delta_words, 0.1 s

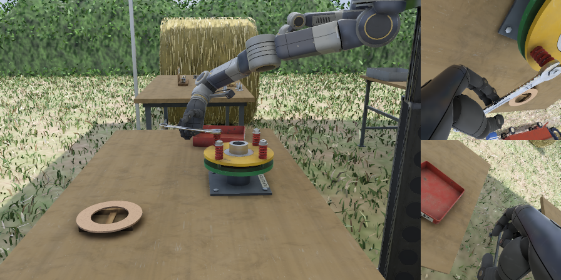R 251 152 1621, 0 100 0, -100 0 10, 18, tips 17 24 107, 17 70 108, 6 44 74, -10 40 66, -21 39 59. L -80 279 1098, -40 -1 -92, 1 -100 0, 18, tips 15 -25 124, 23 -58 126, 7 -59 125, -10 -37 59, -21 -37 54. Base. Camera 424, 0 28 96, 100 1 0

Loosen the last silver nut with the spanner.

R right 0t500500500m500500500r500500500l500500499 L right 0 close 1t500500500i502502499m500500500r500501501l501500500 B500500500
